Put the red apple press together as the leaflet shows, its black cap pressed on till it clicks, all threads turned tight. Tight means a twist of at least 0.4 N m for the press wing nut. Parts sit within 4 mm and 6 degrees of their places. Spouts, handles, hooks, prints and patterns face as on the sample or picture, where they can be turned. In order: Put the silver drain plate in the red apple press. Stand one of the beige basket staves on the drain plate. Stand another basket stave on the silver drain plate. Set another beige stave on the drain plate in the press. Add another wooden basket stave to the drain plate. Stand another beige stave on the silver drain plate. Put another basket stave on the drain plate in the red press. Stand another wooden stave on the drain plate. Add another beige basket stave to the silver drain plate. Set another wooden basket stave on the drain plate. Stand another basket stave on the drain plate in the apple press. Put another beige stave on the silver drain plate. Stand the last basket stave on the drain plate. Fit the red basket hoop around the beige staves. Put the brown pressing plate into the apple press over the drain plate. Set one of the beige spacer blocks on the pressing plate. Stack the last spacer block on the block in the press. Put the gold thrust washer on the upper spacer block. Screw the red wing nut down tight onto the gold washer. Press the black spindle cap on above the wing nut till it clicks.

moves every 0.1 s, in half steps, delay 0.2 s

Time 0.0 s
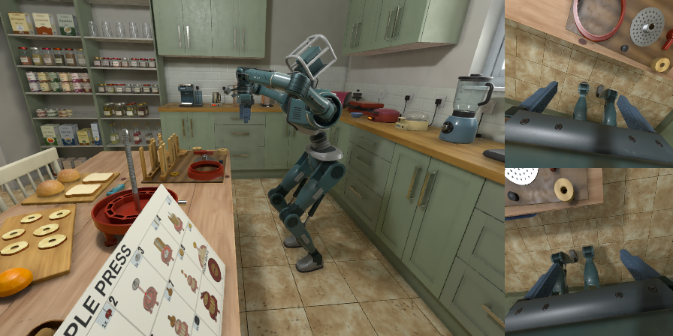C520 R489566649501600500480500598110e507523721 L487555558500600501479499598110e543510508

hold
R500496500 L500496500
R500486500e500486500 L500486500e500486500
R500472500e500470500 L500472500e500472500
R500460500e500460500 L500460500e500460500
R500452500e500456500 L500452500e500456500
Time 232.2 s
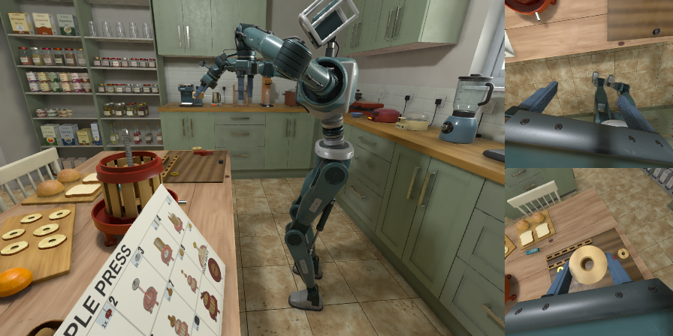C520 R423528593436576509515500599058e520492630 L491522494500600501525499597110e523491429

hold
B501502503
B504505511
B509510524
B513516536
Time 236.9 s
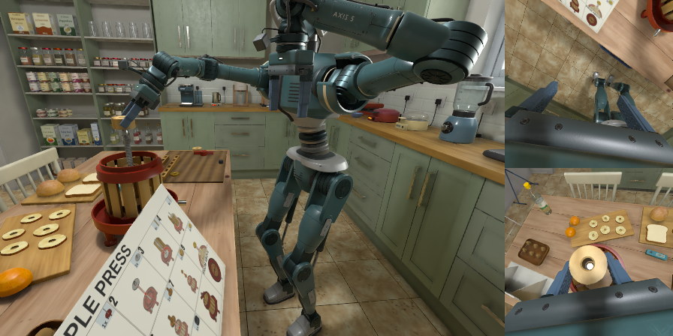C520 R401538428445576466447500585058e450496520 L516522397500600501456499590110e582491368

R500538500
R500558500501498497500
R502572499
R503582501500500500500
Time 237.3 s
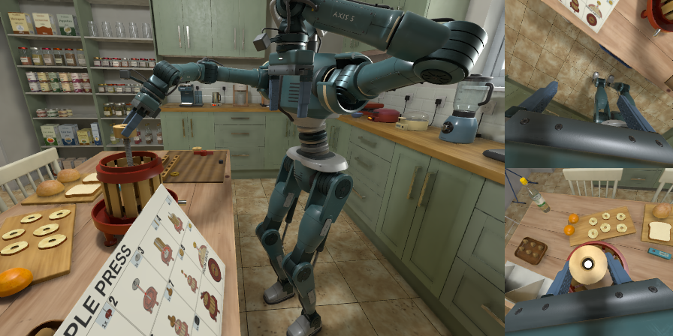C520 R401545428445576466447500585058e449500520 L516522397500600501456499590110e582491368

R503578501
R501562502
R501542502
R501526502
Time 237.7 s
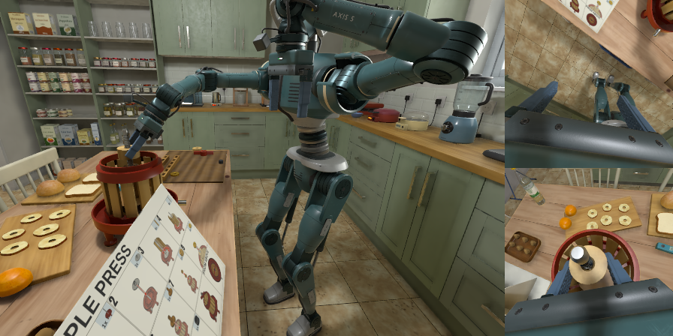C520 R401562428445576466447500585058e449508519 L516522397500600501456499590110e582491368

R501518502
hold
hold
hold
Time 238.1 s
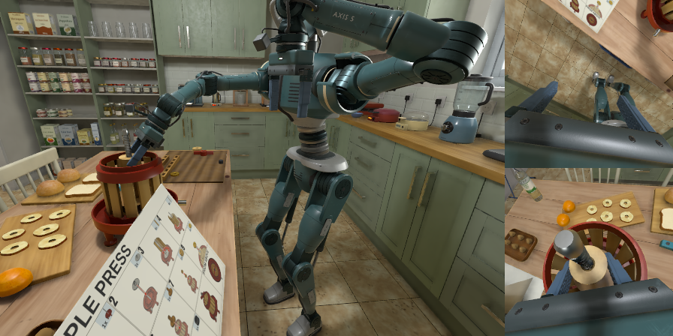C520 R401566428445576466447500585058e450510519 L516522397500600501457499590110e582491368

R501500502500500500517
hold
hold
R500498500
hold
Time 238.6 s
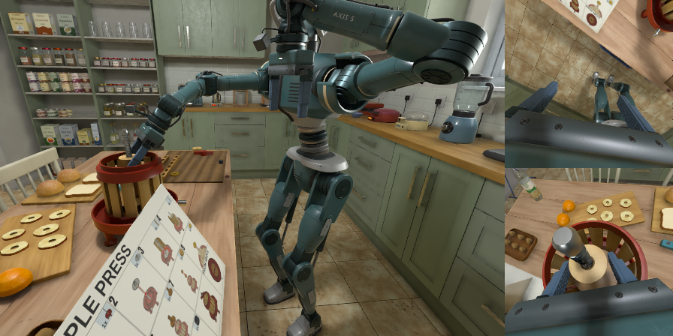C520 R401566428445576465447500585075e450510519 L516522397500600501457499590110e582491368

hold
R506490503
R519474512
R527456519
R532440523
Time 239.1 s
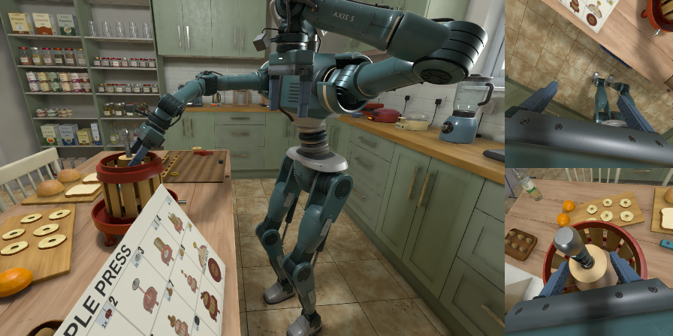C520 R402564429445576466447500585075e449508521 L516522397500600501456499590110e582491368

R523422524502502499500
R506404522502506499500
R487400533500514500500
R475414556500522500500
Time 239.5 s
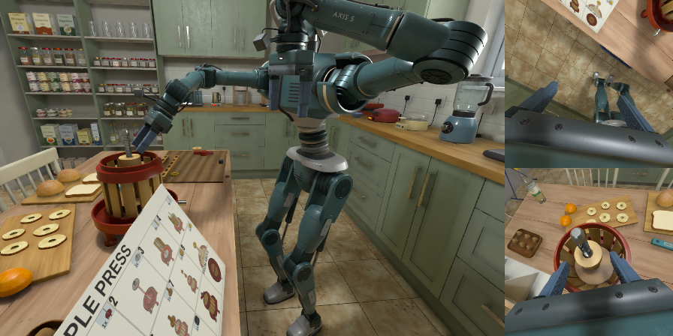C520 R407547434444576467449500586075e447499527 L516522397500600501457499590110e582491368

R469462574500528500500
R468530579499530498500
R471570573501528497500
R477574560502524499500
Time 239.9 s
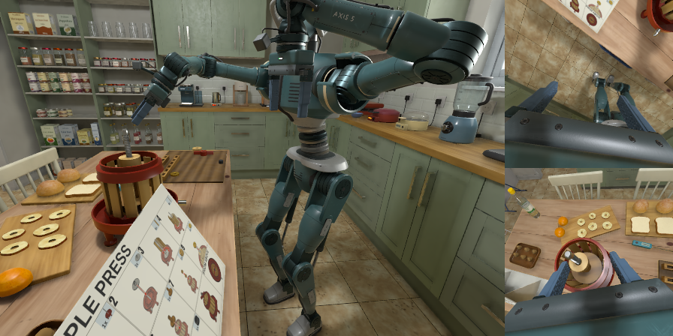C520 R402537446440576476463500593075e446494535 L516522397500600501457499590110e582491368

R483556542500516500500
R492534526500510500500
R496518514
hold
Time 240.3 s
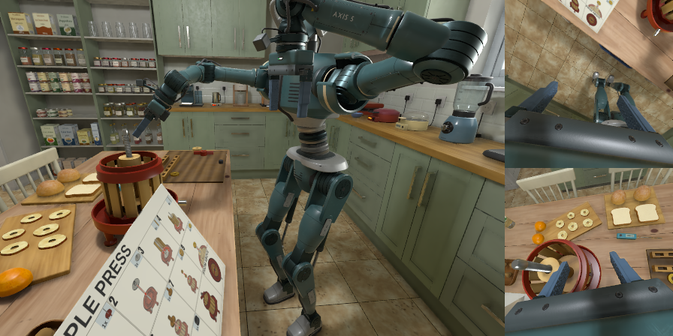C520 R397551458437577486478500598075e445499540 L516522397500600501456499590110e582491368

hold
hold
B500499497
B500495489
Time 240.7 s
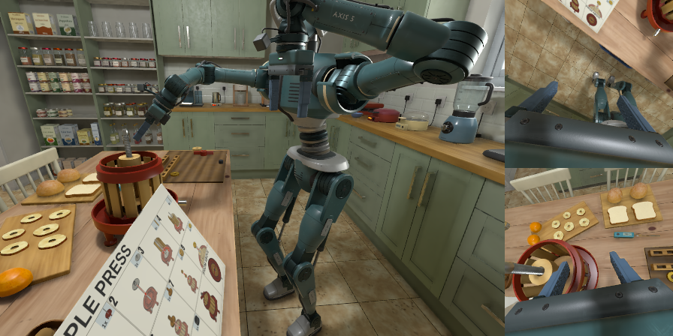C520 R397552459437577486479500598075e445500540 L516522397500600501456499590110e582491368

B501490476
B502484463
B502479452
B502475442
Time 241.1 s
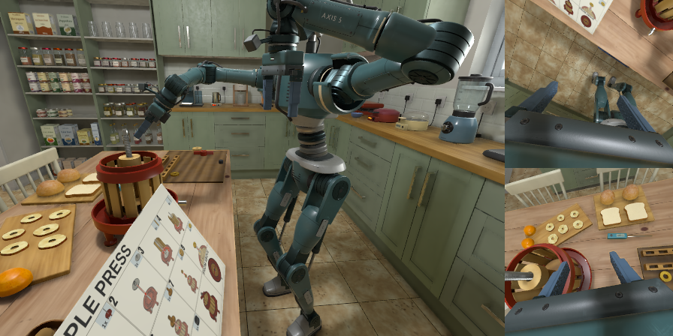C520 R392552476436577492487500599075e446500550 L505522405500600501464499593110e572491370

B503472435
B503469428
B502468425
B502467423
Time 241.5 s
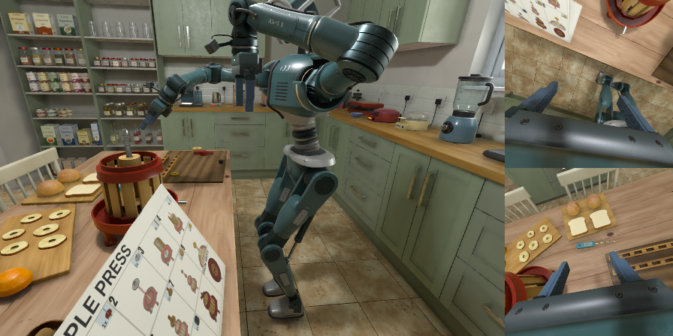C520 R385552515436577503504500600075e451500581 L484522425500600501481499598110e541491381

B502467423
B503468425
B502470430
B502473437
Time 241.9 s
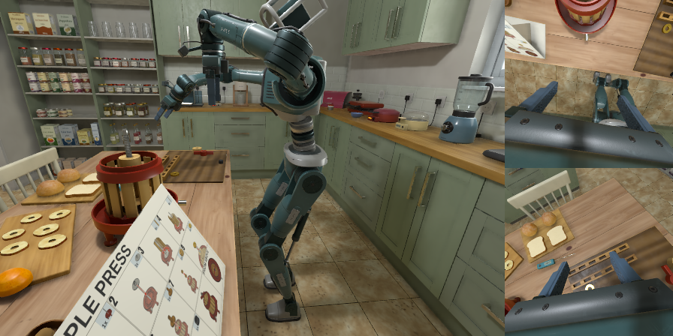C520 R386552567438577517527500596075e466500616 L462522456500600501504499600110e507491400

B502477446
B502482457
R499500498 B501487469
B501492480
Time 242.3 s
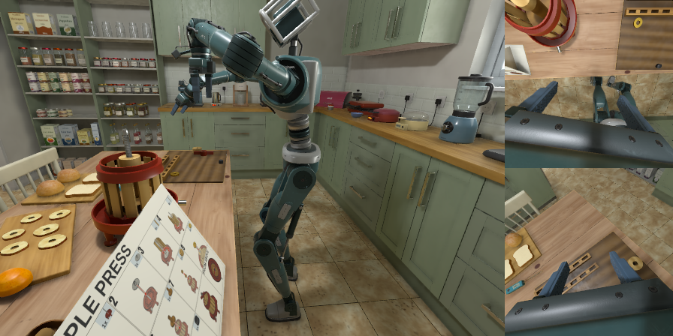C520 R394552603442577527542500591075e482500639 L451522482500600500520500598110e487491419

hold
hold
hold
hold
